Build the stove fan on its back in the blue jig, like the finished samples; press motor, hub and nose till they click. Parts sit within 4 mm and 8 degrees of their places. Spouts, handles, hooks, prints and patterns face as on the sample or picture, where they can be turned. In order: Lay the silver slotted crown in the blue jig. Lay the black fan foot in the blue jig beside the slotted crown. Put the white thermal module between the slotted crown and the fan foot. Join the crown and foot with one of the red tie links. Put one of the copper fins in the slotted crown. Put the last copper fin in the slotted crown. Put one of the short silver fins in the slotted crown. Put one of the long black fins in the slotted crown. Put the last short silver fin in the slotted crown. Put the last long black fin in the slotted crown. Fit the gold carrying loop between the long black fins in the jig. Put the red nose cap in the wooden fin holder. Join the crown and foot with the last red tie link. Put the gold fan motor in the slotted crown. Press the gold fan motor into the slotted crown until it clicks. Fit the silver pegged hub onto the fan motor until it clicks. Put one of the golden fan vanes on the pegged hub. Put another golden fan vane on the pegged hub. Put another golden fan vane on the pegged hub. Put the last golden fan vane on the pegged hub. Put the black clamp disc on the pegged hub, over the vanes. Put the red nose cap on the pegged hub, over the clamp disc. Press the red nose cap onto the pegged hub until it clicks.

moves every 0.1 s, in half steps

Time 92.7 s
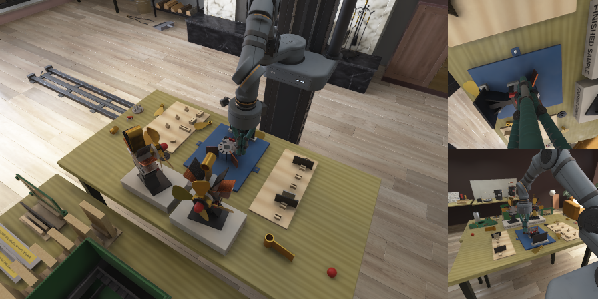C546 R515672411499600499495499400004e529569461

R500530500
R500524500
R500518500
R500510500
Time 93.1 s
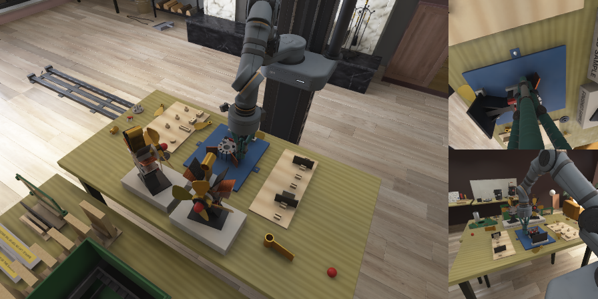C546 R515677411499600499495499400004e528571459

hold
hold
R500500500500500500510
R500500500500500500507
hold
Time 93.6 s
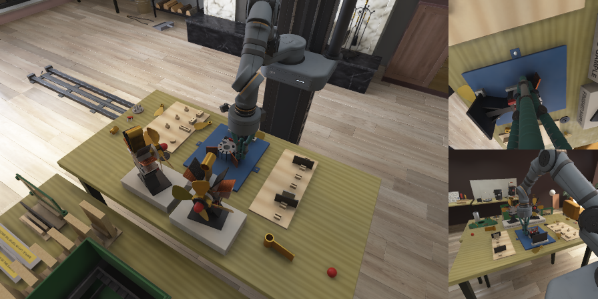C546 R515677411499600499495499400011e528571459

hold
hold
hold
hold
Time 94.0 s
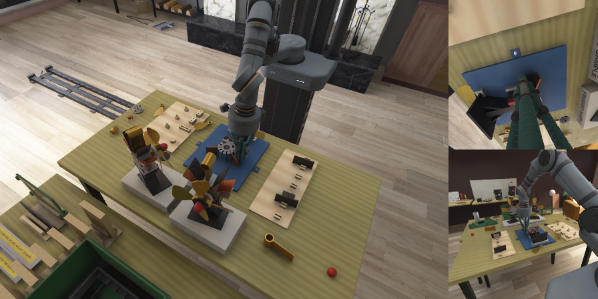C546 R515677411499600499495499400013e528571459

hold
hold
hold
hold
R503474500500502500500
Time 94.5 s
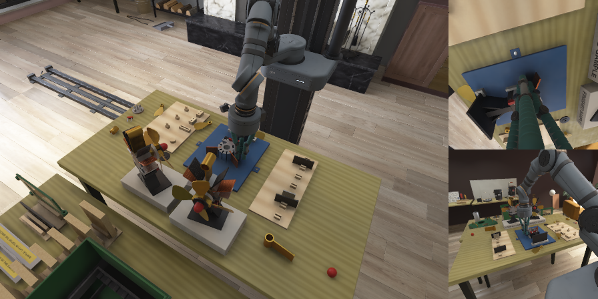C546 R515677411499600499495499400013e528571459

R508448499500506500500
R536444498500526500500
R563456498501548498500
R579472495501558498500
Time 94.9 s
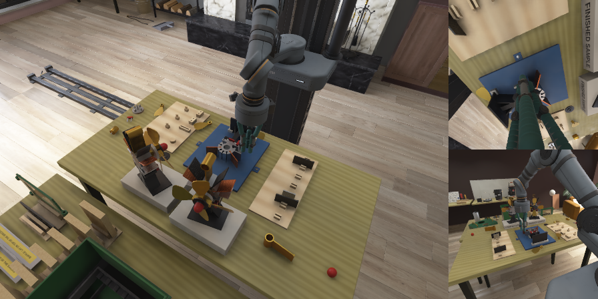C546 R522666410499600499475499403013e533566462

R585486494500560500507
R584494495500562500500
R582496494501564498500
R584498495501562498500
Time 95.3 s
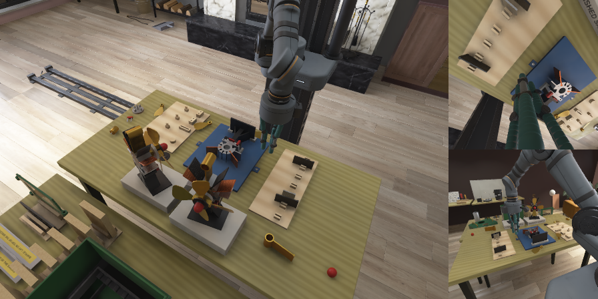C546 R541664409499600500434499425020e544563461

R585498494500562497500
R584500495498562499500
R581504496500562500500
R579510495501560498500
